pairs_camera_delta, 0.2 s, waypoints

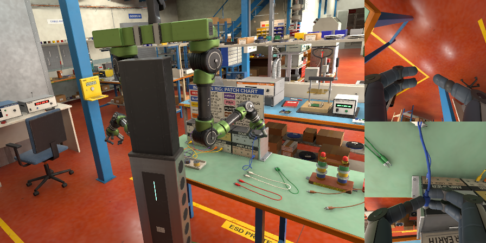R 465 110 1575, 13 81 58, -90 -14 40, 4, tips 0 -9 126, 12 13 130, -12 12 131. L -491 167 1862, 6 82 57, -99 11 -5, 27, tips 0 22 130, 12 -22 131, -12 -21 131. Base. Camera 838, -9 -94 -33

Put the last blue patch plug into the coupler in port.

R: position x=-66 y=+22 z=+36 rotation rx=+0.2 ry=+0.5 rz=+1.3 grip=-4 thumb thumb_x=+0 thumb_y=+17 thumb_z=-13 index index_x=+0 index_y=-16 index_z=-10 middle middle_x=+0 middle_y=-19 middle_z=-12 | L: position x=+0 y=+0 z=+0 grip=-1 thumb thumb_x=+0 thumb_y=+0 thumb_z=+0 index index_x=+0 index_y=+0 index_z=+0 middle middle_x=+0 middle_y=+0 middle_z=+0 | base forward=+0 left=+0 turn_left=+0.0
